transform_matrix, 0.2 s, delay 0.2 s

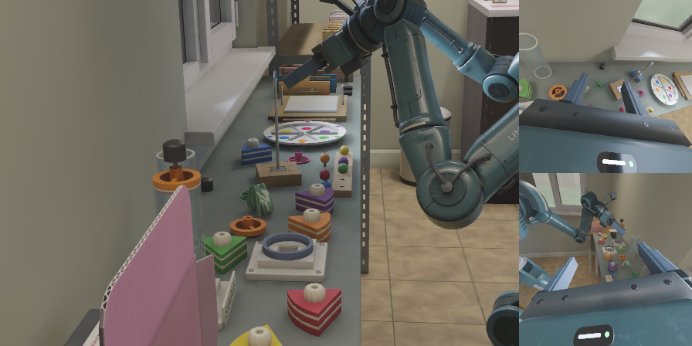R 468 -146 305, -7 99 -7, 95 9 30, 110. L 533 183 252, 83 -14 -53, -10 -99 11, 60. Camera 115 1322 483, 38 -87 -32, -92 -39 -4
right matrix: -0.302 0.951 -0.074 0.468 0.045 0.091 0.995 -0.146 0.952 0.297 -0.070 0.305; gripper: 0.110
left matrix: 0.545 -0.099 0.833 0.533 0.038 -0.989 -0.143 0.183 0.838 0.109 -0.535 0.252; gripper: 0.060

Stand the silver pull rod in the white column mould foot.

right matrix: -0.302 0.950 -0.074 0.468 0.044 0.091 0.995 -0.146 0.952 0.297 -0.069 0.305
left matrix: 0.725 -0.032 0.688 0.562 0.011 -0.998 -0.058 0.092 0.688 0.050 -0.724 0.246
